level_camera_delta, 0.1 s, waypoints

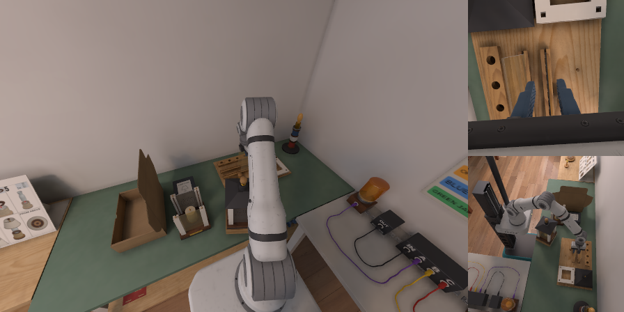R 91 659 723, 16 98 7, 39 0 -92, 30. Base. Camera 799, 0 67 74, 100 0 0

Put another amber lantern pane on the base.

R501507501500501501500 B501500500
